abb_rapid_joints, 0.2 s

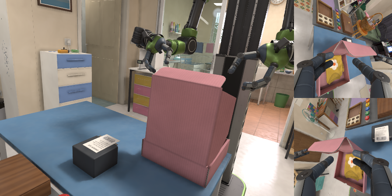R joints 15 8 92 82 -91 65, 601 -147 1114, 53 56 -64, 23 -82 -53, 46, tips 0 -32 145, 12 31 147, -12 31 147. L joints 15 9 90 84 -91 65, 608 149 1113, 53 -59 -62, -22 -79 57, 46, tips 0 32 145, 12 -31 146, -12 -31 146. Torso joints 822. Base. Camera 1237 244 1188, -79 -54 -28, -58 81 8
T_ROB_R: MoveAbsJ [14.8,7.6,92.4,81.6,-91.3,65.1], vmax, fine, tool0;
T_ROB_R: g_MoveTo 46.3;
T_ROB_R: Set_thumb [0.0,-31.9,145.3];
T_ROB_R: Set_index [11.5,31.5,146.6];
T_ROB_R: Set_middle [-11.5,31.4,146.8];
T_ROB_L: MoveAbsJ [15.3,8.8,89.6,84.0,-90.8,65.1], vmax, fine, tool0;
T_ROB_L: g_MoveTo 46.3;
T_ROB_L: Set_thumb [0.0,32.2,145.3];
T_ROB_L: Set_index [11.5,-30.9,146.2];
T_ROB_L: Set_middle [-11.5,-31.4,146.4];
Set_torso [822.0];
Set_base [0.0,0.0,0.0];

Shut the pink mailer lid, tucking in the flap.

T_ROB_R: MoveAbsJ [15.3,8.1,90.7,83.5,-90.6,66.3], vmax, fine, tool0;
T_ROB_R: g_MoveTo 46.4;
T_ROB_R: Set_thumb [0.0,-31.6,145.5];
T_ROB_R: Set_index [11.5,31.4,146.7];
T_ROB_R: Set_middle [-11.5,31.3,146.9];
T_ROB_L: Set_thumb [0.0,32.5,145.2];
T_ROB_L: Set_index [11.5,-31.2,146.2];
T_ROB_L: Set_middle [-11.5,-31.6,146.3];
Set_base [0.0,-0.2,0.0];
